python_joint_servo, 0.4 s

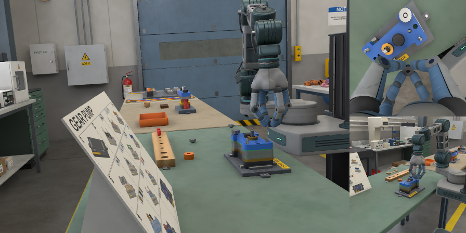R joints 20 -99 6 110 -2 64 -107, 274 272 981, -2 -1 -100, -99 -13 2, 19, tips 0 -19 157, 20 0 157, 0 19 157, -18 0 157. Torso joints 569. Base. Camera 656 1271 1177, -9 -98 -16, -99 10 -6
arm.servo_j([0.356, -1.730, 0.111, 1.918, -0.038, 1.121, -1.868])
arm.gripper.move(0.019)
arm.move_thumb(0.000, -0.019, 0.157)
arm.move_index(0.020, 0.000, 0.157)
arm.move_middle(0.000, 0.019, 0.157)
arm.move_ring(-0.018, 0.000, 0.157)
torso.move(0.569)
base.move(0.000, 0.000, 0.000)

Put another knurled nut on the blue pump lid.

arm.servo_j([0.230, -1.566, 0.247, 1.736, -0.022, 1.173, -2.400])
arm.gripper.move(0.005)
arm.move_thumb(0.000, -0.007, 0.152)
arm.move_index(0.004, 0.000, 0.149)
arm.move_middle(0.000, 0.001, 0.148)
arm.move_ring(-0.002, 0.000, 0.148)
